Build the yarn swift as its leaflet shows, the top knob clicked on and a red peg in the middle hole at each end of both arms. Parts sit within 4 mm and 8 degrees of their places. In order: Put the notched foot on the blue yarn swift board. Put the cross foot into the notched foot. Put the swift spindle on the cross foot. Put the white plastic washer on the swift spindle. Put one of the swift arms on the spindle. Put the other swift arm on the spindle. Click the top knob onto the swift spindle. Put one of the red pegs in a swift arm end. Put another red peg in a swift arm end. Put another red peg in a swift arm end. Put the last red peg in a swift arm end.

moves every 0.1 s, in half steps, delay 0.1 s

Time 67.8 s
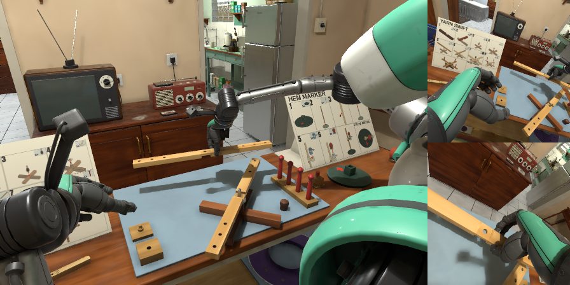C523 R501607471499600500477499597024t515529624i523568625m506568624r490542556l478541551e591545444 L462571350548561563580499440048t515485624i521422625m504422625r488421622l473419609e492611270

Re508472494 Le534484493
Re507470493 L497504502e536482492
Re507468493 Le537478491
R497504502e506466491 Le539476489
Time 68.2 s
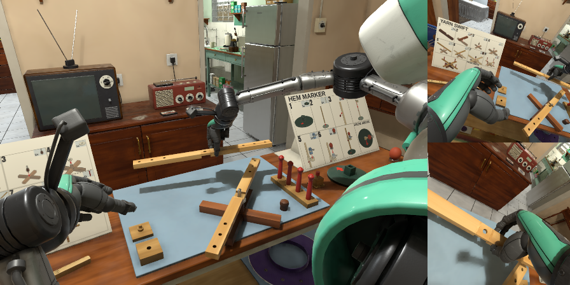C523 R501608471499600500477500597024t515529624i523568625m506568624r490542556l478541551e590541442 L462571350548561563580499440048t515485624i521422625m504422625r488421622l473419609e498607270

Re506466491 Le540474491
R498504504e506468491 Le540474491
Re504468492 Le539472489
R495504503e504468492 L497506502498500501500e539472489
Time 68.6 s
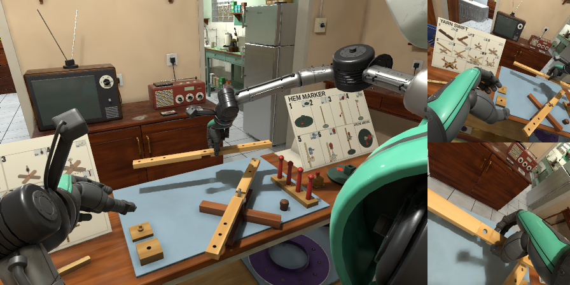C523 R501608471499600500477500597024t515529624i523568625m506568624r490542556l478541551e588536439 L462571350548561563580499440048t515485624i521422625m504422625r488421622l473419609e505601269

Re504468492 Le539472489
R496502505e504468492 L497504502e537470491
Re504468492 Le537470491
Re504468492 Le536468489
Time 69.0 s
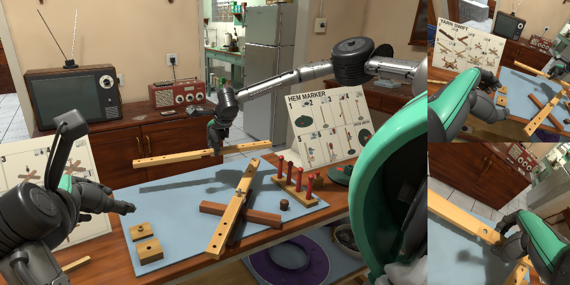C523 R501608471499600500477500597024t515529624i523568625m506568624r490542556l478541551e586531436 L462571351548561563580499440048t515485624i521422625m504422625r488421622l473419609e511595268

Re504468492 Le536468489
R495502503e503468493 Le536468489
Re503470493 Le535468490
R495502503e503470493 Le533468491
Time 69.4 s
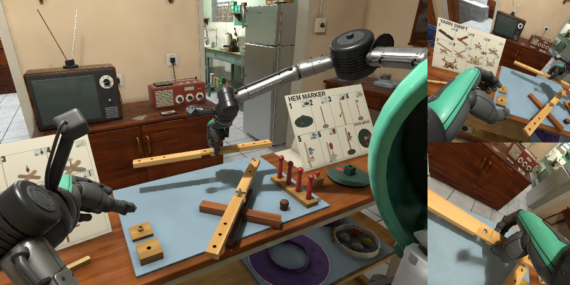C523 R501607471499600500477500597024t515529624i523568625m506568624r490542556l478541551e584527433 L462571351548561563580499440048t515485624i521422625m504422625r488421622l473419609e516587267

Re503472493 Le533466491
Re503470493 Le533464491
R493502505501500502500e501470492 L498502501e533464491
Re500470493 Le532464490
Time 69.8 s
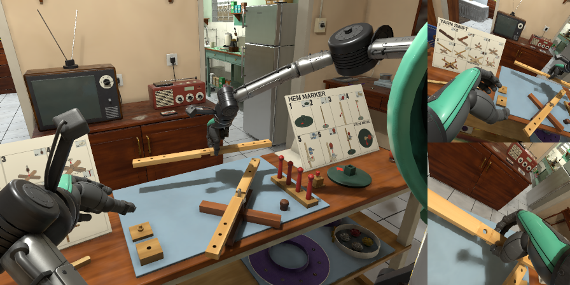C523 R501607471499600500477500597024t515529624i523568625m506568624r490542556l478541551e581524430 L462571351548561563580499440048t515485624i521422625m504422625r488421622l473419609e520580267

Re501474494 Le527468490
R493504505e503476498 Le524476493
Re506480501 Le521482492
Re508480504 L497502502e519486492
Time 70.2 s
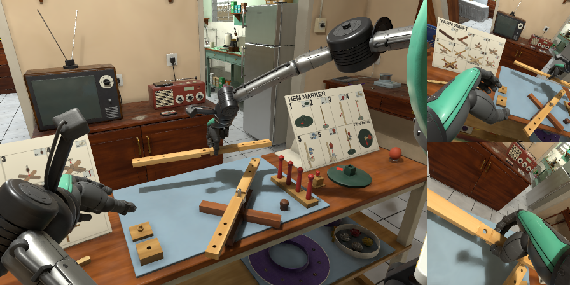C523 R501607471499600500477500597024t515529624i523568625m506568624r490542556l478541551e579521426 L462571350548561563580499440048t515485624i521422625m504422625r488421622l473419609e524573267

R493502507 Le517488490
hold
Re510482510 Le516494491
hold
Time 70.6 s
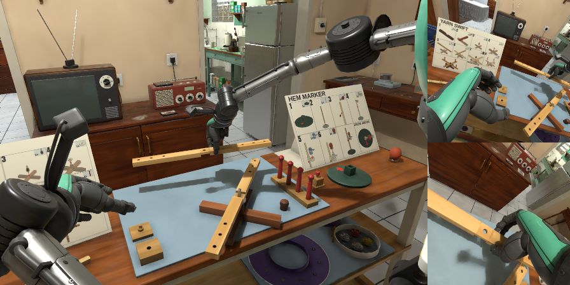C523 R501607471499600500477499597024t515529624i523568625m506568624r490542556l478541551e578520424 L462571351548561563580499440048t515485624i521422625m504422625r488421622l473419609e525570267

hold
hold
hold
hold
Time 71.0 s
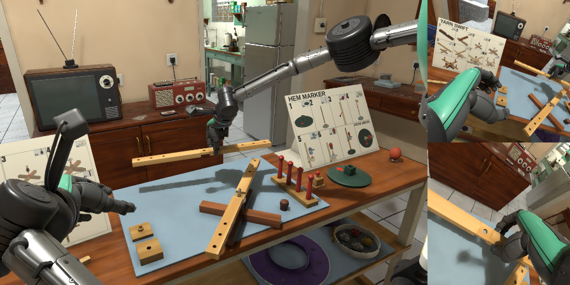C523 R501608471499600500477499597024t515529624i523568625m506568624r490542556l478541551e577520423 L462571351548561563580499440048t515485624i521422625m504422625r488421622l473419609e525570267

R495502503
R500502493500504500500
R508504480500508500500
R520504456500516500500
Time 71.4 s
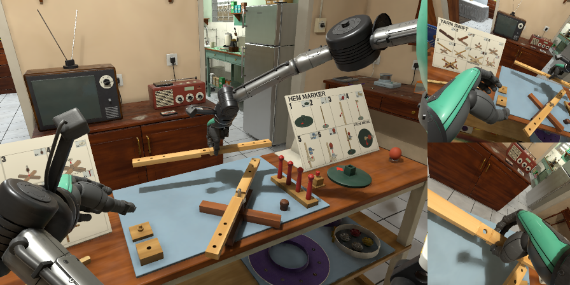C523 R502607470499600500478499598024t515529624i523568625m506568624r490542556l478541551e578520424 L462571351548561563580499440048t515485624i521422625m504422625r488421622l473419609e525570267

R534504437498522501500
R543504415498528501500e532464531
R549506404498532501500e523468523
R551506400500534500500e515474514
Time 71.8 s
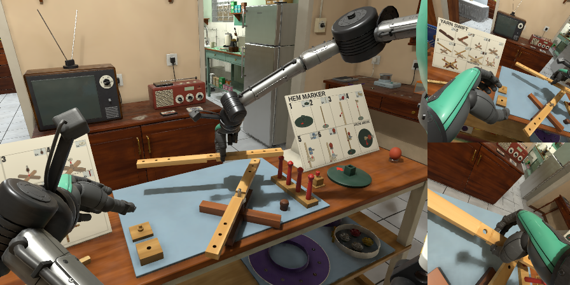C523 R508607458498600501493499600024t515529624i523568625m506568624r490542556l478541551e583515429 L462571351548561563580499440048t515485624i521422625m504422625r488421622l473419609e525570267

R551504400500534500500
R551506400498534501500
R548508402497534500500
R540512418497530500500e496504498
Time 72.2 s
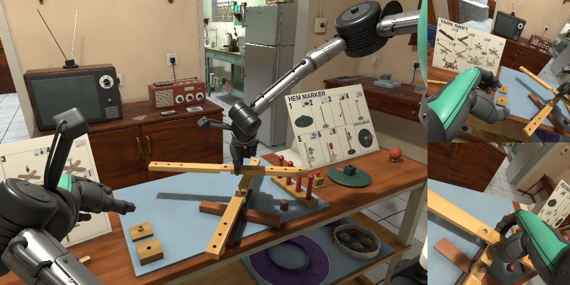C523 R519607436496600502516499599024t515529624i523568625m506568624r490542556l478541551e584513430 L462571350548561563580499440048t515485624i521422625m504422625r488421622l473419609e525569267

R531516436499522498500
R518524463499512498500
R507526483499506498500
R500522497
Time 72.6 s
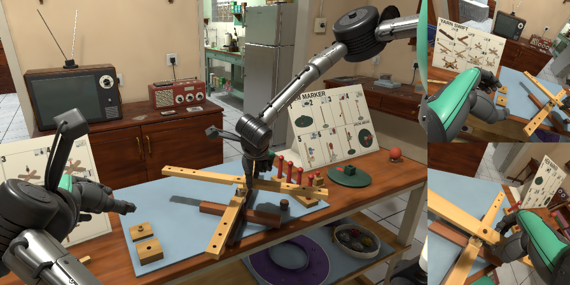C523 R526610423497600502532499595024t515529624i523568625m506568624r490542556l478541551e583516429 L462571350548561563580499440048t515485624i521422625m504422625r488421622l473419609e525570267

hold
hold
hold
R496504498501500502500
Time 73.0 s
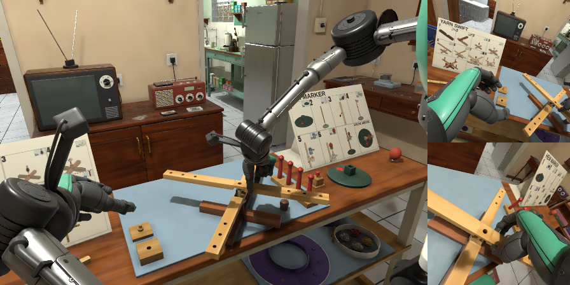C523 R526612422497600501533500594024t515529624i523568625m506568624r490542556l478541551e582518428 L462571351548561563580499440048t515485624i521422625m504422625r488421622l473419609e525570267

R496508498
R497508495
R498508497503500500500
R496510498
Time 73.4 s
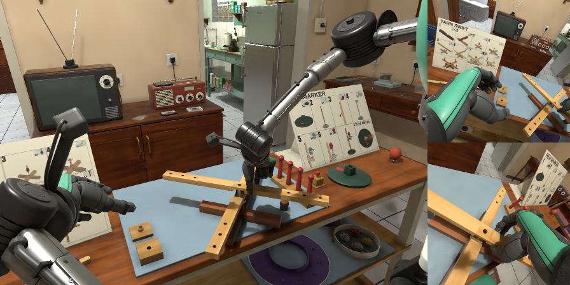C523 R526613421496600502533499594024t515529624i523568625m506568624r490542556l478541551e582518427 L462571350548561563580499440048t515485624i521422625m504422625r488421622l473419609e525570267

R497516500e508510501
R496516501e512516504
R498518501t504537483m499480492e512516504
R497526502
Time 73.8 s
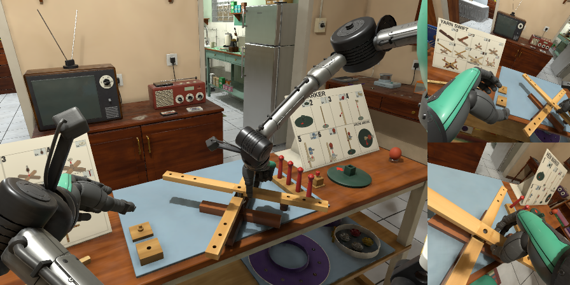C523 R526615421496600503533498594024t515529624i523568625m506568624r490542556l478541551e582521427 L462571350548561563580499440048t515485624i521422625m504422625r488421622l473419609e525569267

R497530502
R497526502
R498516501
R498508501
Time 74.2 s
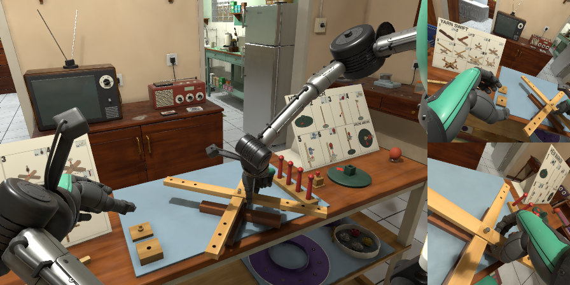C523 R526620421496600503533498594024t515529624i523568625m505568625r490542556l478541551e582525425 L462571350548561563580499440048t515485624i521422625m504422625r488421622l473419609e525570267

hold
hold
Rt502529488i499484495m500485494
R497504502t500510498i500494499m500495499
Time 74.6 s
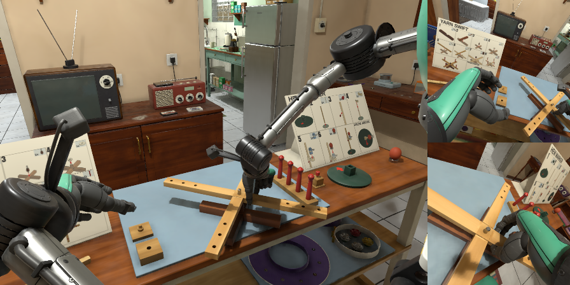C523 R526621421496600503533498594024t515529624i523568625m505568625r490542556l478541551e582525425 L462571350548561563580499440048t515485624i521422625m504422625r488421622l473419609e525570267

Rt500499500i500501500m500501500
Rt500499500
Rt500499500i499502500m500502500
Rt500499500i500502500m500502500
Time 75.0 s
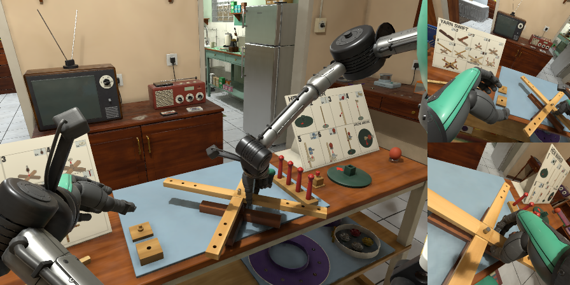C523 R526621421496600503533498594028t514526624i523569625m506569625r490542556l478541551e582525425 L462571350548561563580499440048t515485624i521422625m504422625r488421622l473419609e525570267

Rt500494500i500506500m500505500r500499501l500499501
Rt501493500m500505500r500497503
Rt501495500i501502500m500502500r500498506l501498505
Ri501499500l501499504
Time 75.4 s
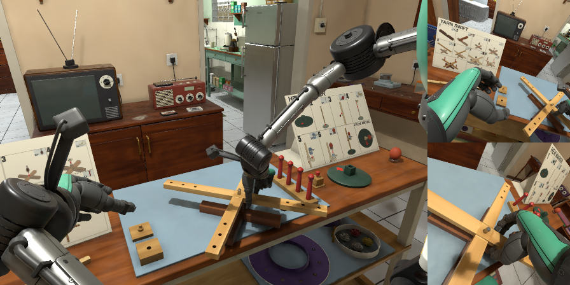C523 R526621421496600503533498594039t515521624i523575625m506574625r490540558l478540552e582525425 L462571350548561563580499440048t515485624i521422625m504422625r488421622l473419609e525570267

Rm501499500
Rr500500502l500500502
Rr500500502
Rr500500502l500500502
Rr500500502
R498502501t500498500i500502500m500502500r500500502l500500502
R498492501r500500502
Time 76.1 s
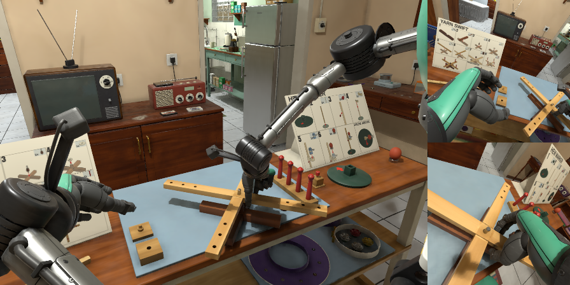C523 R526621421496600503533498594039t515520624i524574625m507574625r490540564l478539557e582525425 L462571350548561563580499440048t515485624i521422625m504422625r488421622l473419609e525570267

R498480501
R498464501l501500501
R504452502499498498500
R519458509499494498500e532460531
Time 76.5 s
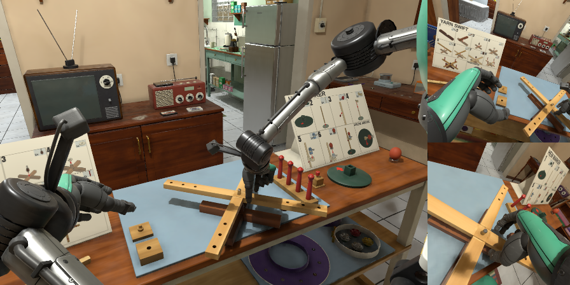C523 R526616421496600503533498594043t515518624i524575625m507576625r490540566l478539559e583523427 L462571350548561563580499440048t515485624i521422625m504422625r488421622l473419609e525570267

R537476518498490497500e542462534
R561494528498482497500e563468541
R577504536497476495500e594486546
R584520539495474496500e605498541
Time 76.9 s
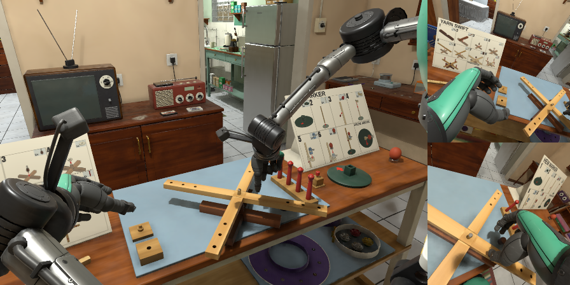C523 R534609424497600502526498597043t515518624i524575625m507576625r490540566l479539559e590516433 L462571350548561563580499440048t515485624i521422625m504422625r488421622l473419609e525570267

R580536536495476496500e604512529
R564552528498480497500e579520515
R542558521499486498500
R521550512499492498500
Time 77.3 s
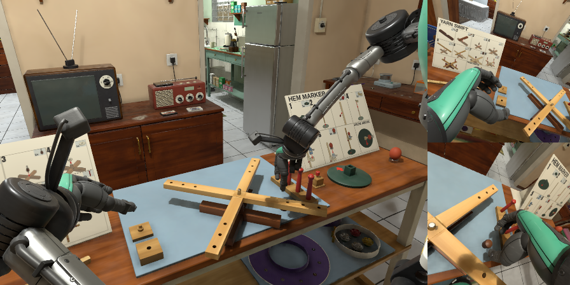C523 R550615431499600500509501600043t515518624i524576625m507576625r490540566l479539559e609519439 L463571351548561563580499440048t515485624i521422625m504422625r488421622l473419609e525570267

R506536505
R500520503
hold
R498504501
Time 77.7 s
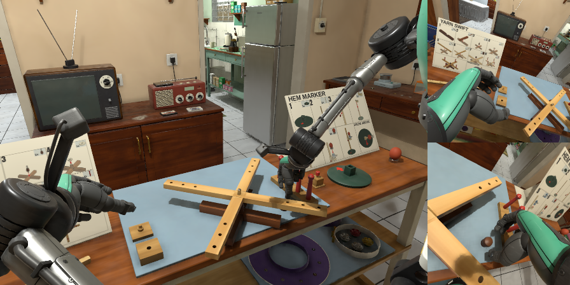C523 R553622432500600499505501600043t515518624i524576625m507576625r490540566l479539559e611522438 L462571350548561563580499440048t515485624i521422625m504422625r488421622l473419609e525570267

hold
R497506502
R496514505502500499500
R496524508
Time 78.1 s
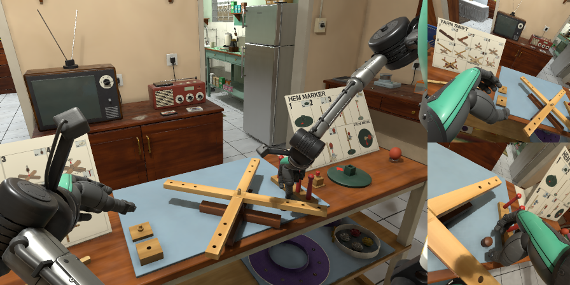C523 R553623432500600499505501600043t515518624i524576625m507576625r490540566l479539559e611522438 L462571350548561563580499440048t515485624i521422625m504422625r488421622l473419609e525570267

R497536507e510528493
R498546504501500502500t500503500i500497500m500498500
R498544504t500504500i500498500m500499500
R498532504t500510499i499495499m500496499r500500498l500500498
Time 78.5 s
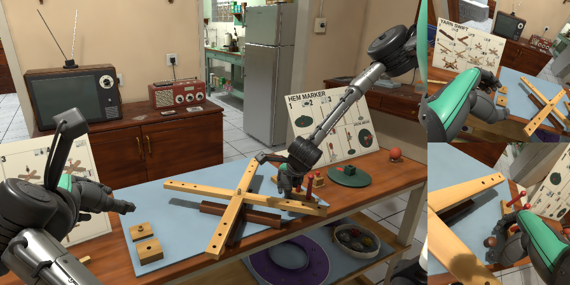C523 R553629433500600500506500600042t515518624i524575625m507575625r490540566l479539559e610527436 L462571350548561563580499440048t515485624i521422625m504422625r488421622l473419609e525570267

R498518504t500501500i500499500m500499500r499500500l500499500
R498510501l500500501
Rm500500501r500500501l500500501
Rt500501500i500498500m500498500
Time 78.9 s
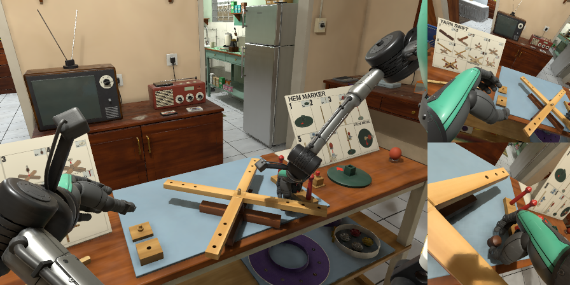C523 R553633434500600500505500600035t515523624i524572625m507573625r490540566l479539559e609529435 L462571350548561563580499440048t515485624i521422625m504422625r488421622l473419609e525570267

Rt500508500i500492500m500492500
Rt500511500i500488500m500488500
Rt500511500i500488500m500488500
Rt500501500i500500499m500500499
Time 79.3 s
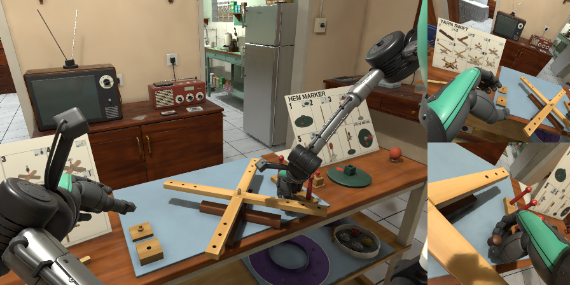C523 R553633434500600500505500600023t515528624i524566626m507566625r490540566l479539560e609529435 L462571350548561563580499440048t515485624i521422625m504422625r488421622l473419609e525570267

Rt501509497i499499498m499499497r500500498l500500499
Rt502517494i498496497m499495496r500500497l501500497
Rt502518494i498492498m499492497
Ri499490498m500490497r500500497l501501497
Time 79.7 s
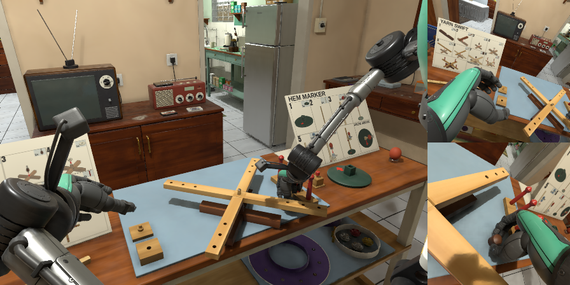C523 R553633434500600500505500600020t516531624i524565625m506566624r490540565l479539558e609529435 L462571350548561563580499440048t515485624i521422625m504422625r488421622l473419609e525570267

Rt501516495r500500497
Rr500500497l500500498
Rr500500497l500500498
hold
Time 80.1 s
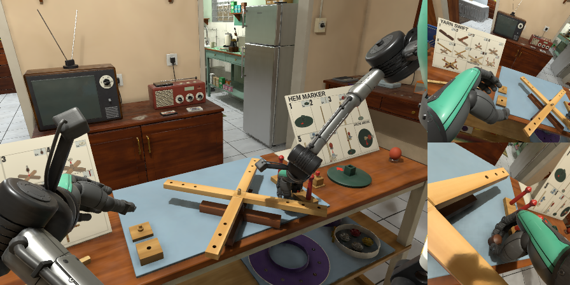C523 R553633434500600500505500600019t516531624i524563625m506565625r490540561l479540555e609529435 L462571350548561563580499440048t515485624i521422625m504422625r488421622l473419609e525570267

Rt500517494r500501497l500501498
hold
hold
Rr499501499l500501498
hold
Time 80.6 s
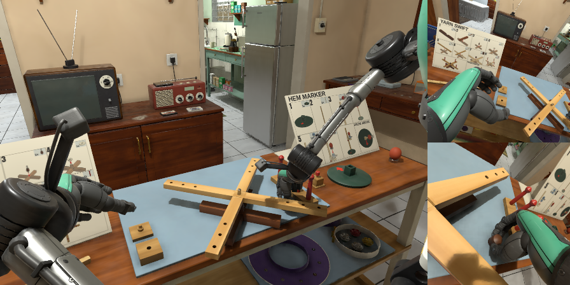C523 R553633434500600501505500600019t515531624i524563625m506565625r490541558l479541552e609529435 L462571350548561563580499440048t515485624i521422625m504422625r488421622l473419609e525570267

hold
R498492501r500501499
R498476501
R496452501
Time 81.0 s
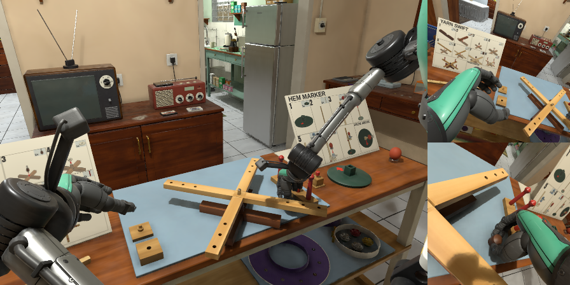C523 R553631434500600501505500600019t515531624i524563625m506565625r490542556l478542551e609529436 L462571350548561563580499440048t515485624i521422625m504422625r488421622l473419609e525570267

R492436499499498498500e519460516
R467430494499494498500
R440436488500488497500
R413444481502482499500
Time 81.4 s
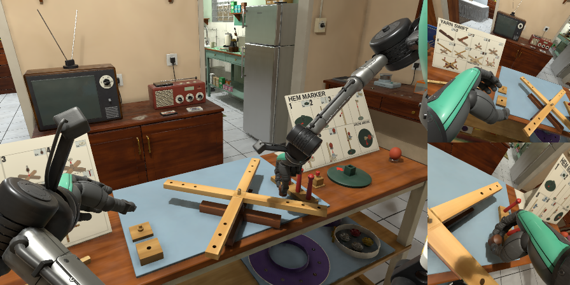C523 R549618433500600500503500600019t515531624i524563625m506565625r490542556l478542551e611522438 L463571350548561563580499440048t515485624i521422625m504422625r488421622l473419609e525569267

R401452477500480500500e448480493
R396458478500480500500e443480489
R400460480500480500500e444482486
R417472483500482500500e456488487
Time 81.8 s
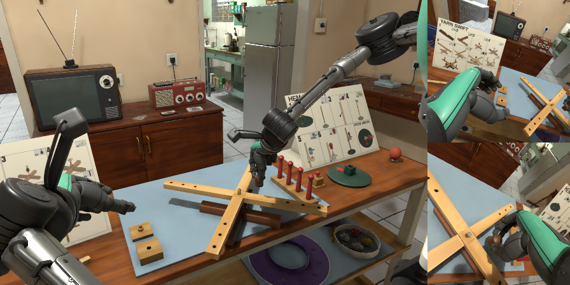C523 R529607428500600501489499599019t515531624i524563625m506565625r490542556l478542551e600519436 L462571350548561563580499440048t515485624i521422625m504422625r488421622l473419609e525569267

R436486486500486500500e467492489
R463508492
R483522500
R494520502
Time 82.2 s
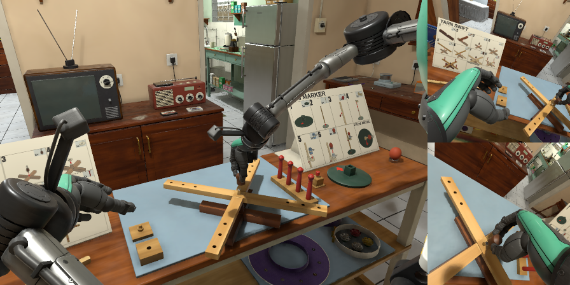C523 R518605425500600500481500598019t515531624i524563625m506565625r490542556l478542551e591518433 L462571350548561563580499440048t515485624i521422625m504422625r488421622l473419609e525570267

hold
R498504501500498500500
hold
hold
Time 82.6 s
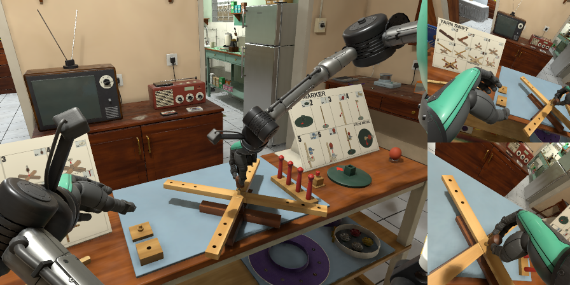C523 R518607425500600501480499598019t515531624i524563625m506565625r490542556l478542551e591519432 L462571350548561563580499440048t515485624i521422625m504422625r488421622l473419609e525570267

R496506501500500503500
R496508498499500506500
R498508497500500507500
R498508497
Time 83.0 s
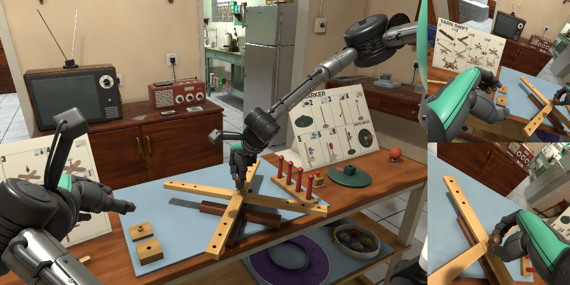C523 R518607425498600500480499598019t515531624i524563625m506565625r490542556l478542551e591520433 L462571350548561563580499440048t515485624i521422625m504422625r488421622l473419609e525570267

R497512500
R497516502t502517494r500501499
R497518502
R496518501
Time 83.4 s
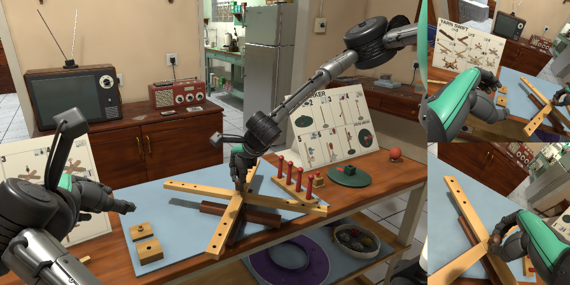C523 R518609424496600501480498598019t515531624i524563625m506565625r490543556l478542551e591521432 L462571350548561563580499440048t515485624i521422625m504422625r488421622l473419609e525570267

R498516501
R498512501
R497508502
R497506502
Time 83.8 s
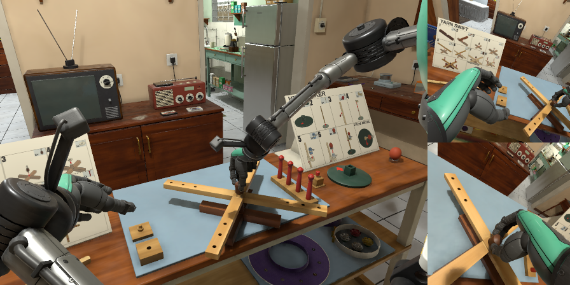C523 R518611424496600501480499598019t515531624i524563625m506565625r490543556l478542551e591522432 L462571350548561563580499440048t515485624i521422625m504422625r488421622l473419609e525570267

hold
hold
R498512501t503524492i497488496m500487495
R498518501t503525490i497487495m500486494
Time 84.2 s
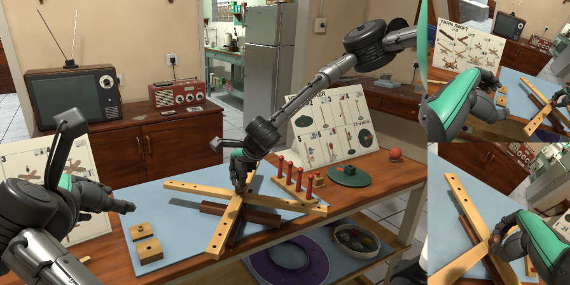C523 R518612424496600501480499598019t515531624i524563625m506565625r490543556l478542551e591522432 L462571350548561563580499440048t515485624i521422625m504422625r488421622l473419609e525570267

R498522501500500500500t503526490
R498528501
R500530503
hold
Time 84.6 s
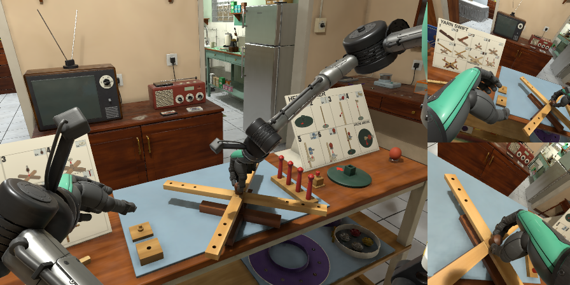C523 R517612424495600502480498598018t515531624i523562625m507565624r490543556l478542551e591523431 L463570350548561563580500440048t515485624i521422625m504422625r488421622l473419609e525570267

hold
R501516502t503525491i499489497m499488496e502494503
R501504502t502523492i499490497
R500498503
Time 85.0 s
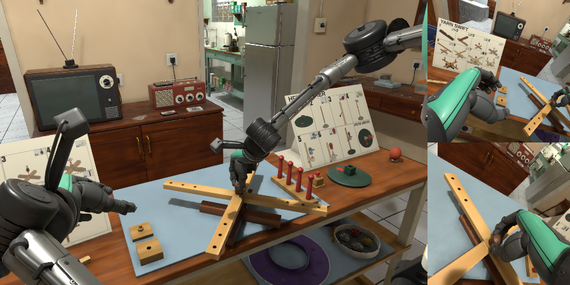C523 R518612424496600501480498598018t515531624i524562625m506565624r490543556l478542551e591523431 L463571350548561563580499440048t515485624i521422625m504422625r488421622l473419609e525570267

R498494501t502521492m499489496
Rt502518494i498492498m500491497
Rt501514496i498494498m500492497
Rt500511497i499497499
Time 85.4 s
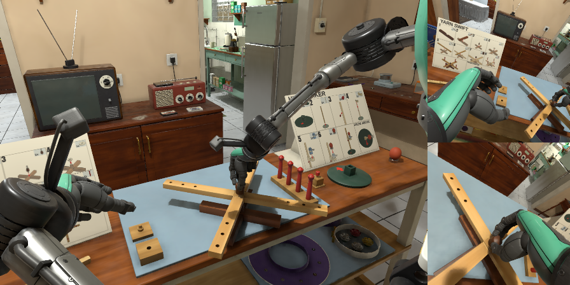C523 R518611424496600501480498598015t516533623i524560624m506565625r490543556l478542551e591522432 L462571351548561563580499440048t515485624i521422625m504422625r488421622l473419609e525570267

hold
hold
hold
R497502502
hold
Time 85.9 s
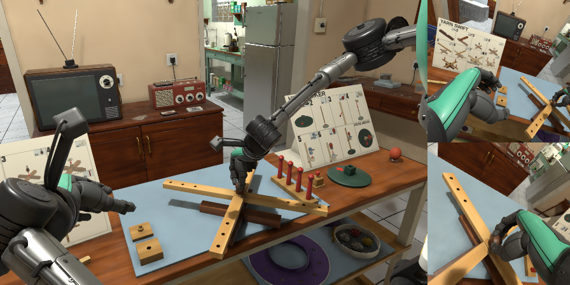C523 R518611424496600501480498598016t516532624i523560624m506565625r490543556l478542551e591522432 L462571350548561563580499440048t515485624i521422625m504422625r488421622l473419609e525570267

R497502502
R497502502
Rt499511497
hold
R497502502500502500500t499513496i499495499m500489496
hold
R498504501500504500500t499514496
R498504501500504500500t500515495i499495498
